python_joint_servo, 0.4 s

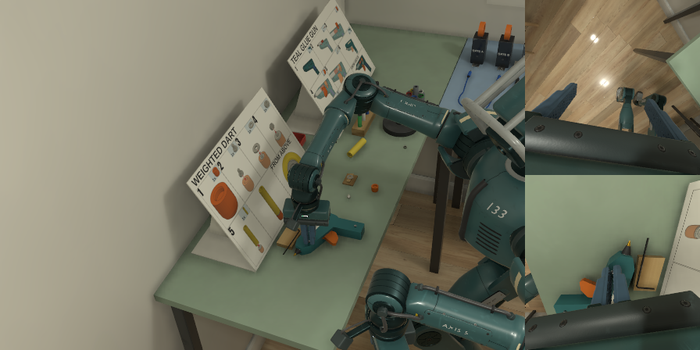R joints 110 34 -112 93 -73 79 163, 492 -158 861, -1 0 -100, 94 -33 -1, 6. L joints 144 54 -126 90 119 -100 29, 440 346 1043, 0 0 -100, 0 -100 0, 110. Torso joints 262. Base. Camera 637 961 2068, -3 -76 -65, -99 13 -10
right.servo_j([1.921, 0.588, -1.962, 1.615, -1.278, 1.378, 2.847])
right.gripper.move(0.006)
left.servo_j([2.509, 0.948, -2.199, 1.570, 2.070, -1.754, 0.500])
left.gripper.move(0.110)
torso.move(0.262)
base.move(0.000, 0.000, 0.000)

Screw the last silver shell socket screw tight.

right.servo_j([1.922, 0.588, -1.964, 1.617, -1.277, 1.376, 2.896])
right.gripper.move(0.016)
